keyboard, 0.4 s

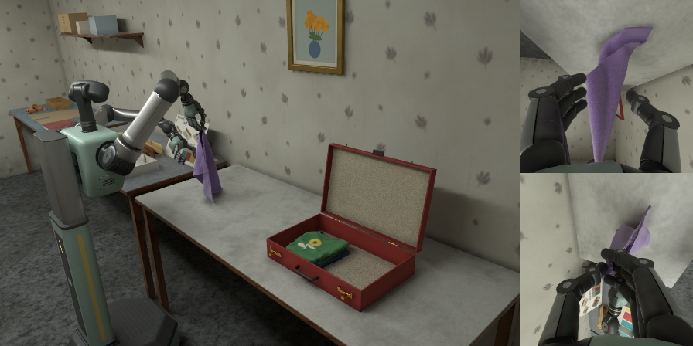R -325 536 2067, 27 90 35, -61 44 -66, 2, tips 0 -7 144, 23 2 145, 0 13 148, -23 2 145. L -432 747 2200, 52 62 -59, 75 -1 66, 59, tips 0 39 145, 23 -37 147, 0 -38 147, -23 -37 147. Base. Camera 949, -2 36 93, 100 6 0

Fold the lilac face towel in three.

R> x2
